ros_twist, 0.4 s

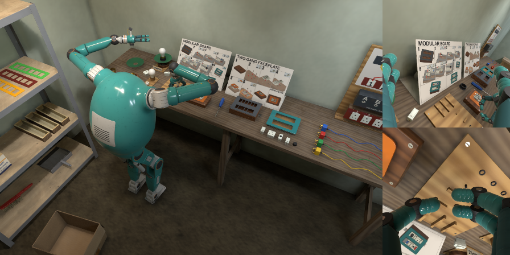R 425 -107 907, 24 7 -97, -70 70 -12, 14, tips 0 -16 130, 12 14 130, -12 15 130. L 533 213 1163, 64 -76 -7, -70 -62 35, 126, tips 0 75 145, 12 -74 147, -12 -74 147. Base. Camera -862 -991 2171, 58 35 -73, 51 -86 0

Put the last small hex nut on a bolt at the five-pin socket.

right_twist: {linear: {x: -0.029, y: 0.246, z: -0.017}, angular: {x: -0.13, y: 0.39, z: 0.03}}
right_gripper: {position: 0.013}
right_thumb: {thumb_x: 0.000, thumb_y: 0.000, thumb_z: 0.000}
right_index: {index_x: 0.000, index_y: 0.000, index_z: 0.000}
right_middle: {middle_x: 0.000, middle_y: 0.000, middle_z: 0.000}
left_twist: {linear: {x: 0.000, y: 0.000, z: 0.000}, angular: {x: 0.00, y: 0.00, z: 0.00}}
left_gripper: {position: 0.126}
left_thumb: {thumb_x: 0.000, thumb_y: 0.000, thumb_z: 0.000}
left_index: {index_x: 0.000, index_y: 0.000, index_z: 0.000}
left_middle: {middle_x: 0.000, middle_y: 0.000, middle_z: 0.000}
cmd_vel: {linear: {x: 0.000, y: 0.000}, angular: {z: 0.000}}
